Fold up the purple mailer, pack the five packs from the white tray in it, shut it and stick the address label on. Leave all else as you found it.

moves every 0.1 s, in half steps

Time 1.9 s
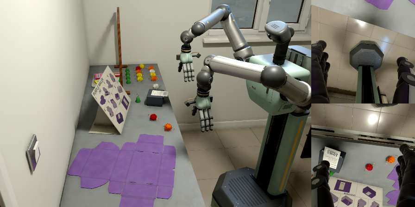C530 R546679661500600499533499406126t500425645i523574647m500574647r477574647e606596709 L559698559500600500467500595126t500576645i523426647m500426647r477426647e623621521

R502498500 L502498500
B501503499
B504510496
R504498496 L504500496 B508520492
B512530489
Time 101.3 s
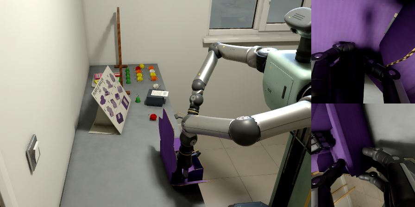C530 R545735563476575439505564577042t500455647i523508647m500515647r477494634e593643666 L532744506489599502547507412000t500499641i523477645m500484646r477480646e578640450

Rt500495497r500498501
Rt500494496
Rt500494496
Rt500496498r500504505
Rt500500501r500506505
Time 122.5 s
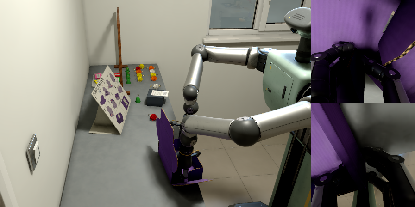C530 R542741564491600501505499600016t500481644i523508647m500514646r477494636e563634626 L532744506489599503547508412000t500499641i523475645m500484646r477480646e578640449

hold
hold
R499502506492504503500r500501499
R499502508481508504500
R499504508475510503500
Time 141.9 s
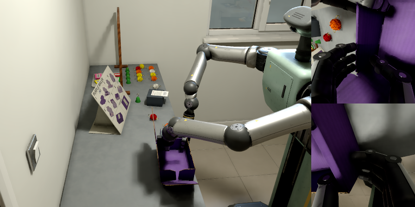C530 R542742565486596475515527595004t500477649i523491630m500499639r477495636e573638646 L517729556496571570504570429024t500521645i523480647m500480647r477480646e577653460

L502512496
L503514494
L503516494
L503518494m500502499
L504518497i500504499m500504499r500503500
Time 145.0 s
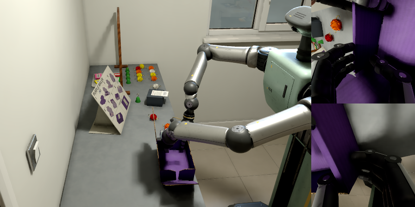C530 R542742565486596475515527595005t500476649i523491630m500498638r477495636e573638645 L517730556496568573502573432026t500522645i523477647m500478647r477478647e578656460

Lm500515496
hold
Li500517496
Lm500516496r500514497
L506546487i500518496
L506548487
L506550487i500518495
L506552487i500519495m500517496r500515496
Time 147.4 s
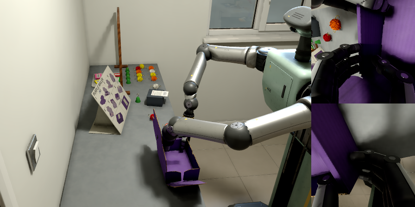C530 R541742565487596475515527595006t500476649i523489629m500499639r477495636e573638645 L517727555496573568503568427016t500525645i523491643m500491643r477490643e577651459

Ri500500501m500493497r500499499 L529416431449512518500i500497501m500492503r500491503
L536426410447522522500i500485504m500486504r500488503
Rr500499498 L539448398453532522500i500484505m500486504r500488503
Ri500498500m500492496 L538462390461544523500i500487503m500491502e516422456
Ri500497499r500500499 L537470386467554522500e525428447
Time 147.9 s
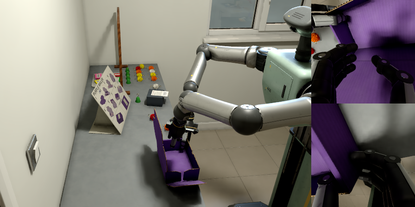C530 R541742565487596475515527595005t500476649i523490631m500500639r477494635e573638645 L525711530489593534472530409028t500525645i523480646m500479647r477478646e578626447

L533478381473566521500m500498500
L529484379479576522500
L525490380485582520500
L525492384487586521500
Ri500498497r500500501 L522496390487586523500e552474438
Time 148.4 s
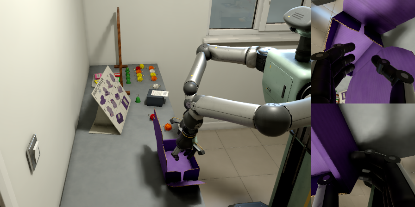C530 R541742565487596475515527595005t500476649i523490631m500500639r477494635e573638645 L532707498488596525415503448030t500525645i523477646m500477647r477477647e591614428

L520500402489584525500e554478442
Ri500497495 L517506415490582531500e553490446
Ri500495495 L513514425491582537500
Ri500494495 L512520437491580539500
Ri500493495 L511522443493578541500
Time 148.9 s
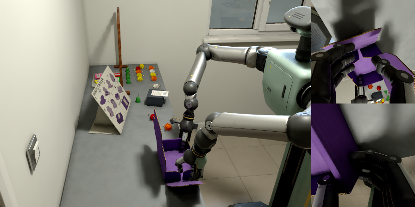C530 R541742565487596475515527595005t500476649i523490629m500500639r477494636e573638645 L536709475478593528407472522030t500525645i523477646m500477647r477477647e607613412

L509522445495576544500e567540446
L509524445497578544500e569552448
Ri500499500 L506530448497580542500e555548463
Ri500498500 L503542456499580538500e531542480
Ri500497500 L495568475504580531500e488550502
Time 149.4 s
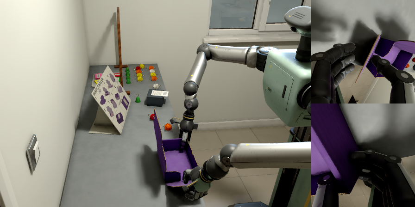C530 R541742564487596475515526595005t500476649i523490630m500500639r477494636e573638645 L537716462470585543454447571030t500525645i523477646m500477647r477477647e622624400

Ri500496500 L488584499508576519500e438546529
Ri500494499 L490558535507556511500e431530536
Ri500493498 L492514565505532505500
L498478578502514502500
L500464581
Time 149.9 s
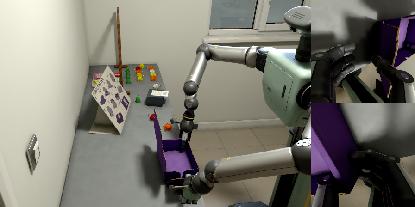C530 R542742565487596475515527595005t500476649i523490631m500499639r477494636e573638645 L535727472486579560501439580030t500525645i523477646m500477647r477477647e610630407

Ri500498496 L498462582
L496468582
L494480584498500500500
Ri500497495 L493494588496500500500
Ri500495495 L496512582490498499500
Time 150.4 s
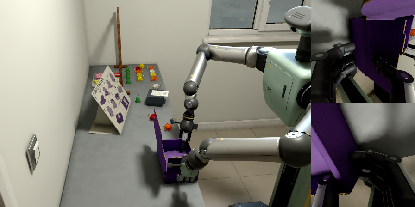C530 R542742564487596475515527595005t500477649i523491630m500500639r477494636e573638645 L534721494486580559501441581030t500525645i523477646m500477647r477477647e602628414

Ri500494495 L497524570482498500500t500501500
L503536553460496497500e428478580
L506546533440492495500t500504501
Ri500498501 L503548521436492496500t500504501
Ri500496501 L500554514442494497500
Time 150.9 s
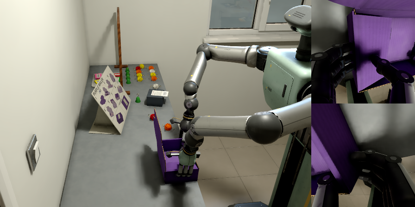C530 R542742564487596475515527595005t500477649i523491629m500500639r477494636e573638645 L534731505486596524495475597032t500525645i523474647m500475647r477476647e583624436

Ri500495500 L499552508454496496500i500503500
Ri500494499 L499548506466496498500i500501500
Ri500493497 L500530502482498500500t500494499i500503499m500504499r500503499
Ri500492496 Lt500489497i500506499m500506499r500506499
Lt500484495i500510498m500509498r500509498
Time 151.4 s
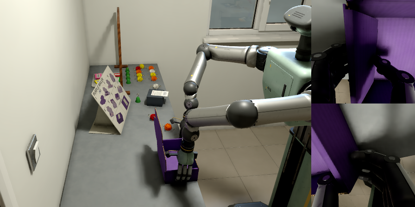C530 R542742565487596475515527595005t500476649i523490631m500499639r477494636e573638645 L533740506487599498492501600033t500525645i523473647m500474647r477476647e575626455

L502502500t500487496m500509498
Lt500493498i500508498
Lt500499500i500504499m500504499r500504499
Lt500503501i500503499m500503499r500502499
Lt500502501i500504499m500504499r500503499
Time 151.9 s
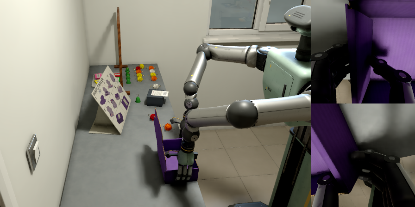C530 R542742565487596475515527595005t500476649i523490631m500499639r477494636e573638645 L533740506487599498492501600023t500518643i523475646m500477646r477478646e575626455

L506500499500498500500t500494498i500510498m500509498r500509498
L511500495500496500500t500484493i500515496m500514496r500514496
L513500492500496498500t500481491i500515495m500515495
L515500490502496500500t500480491i500515495m500515495r500514495
L515498490502496500500t500481492i500514496m500514496r500513496
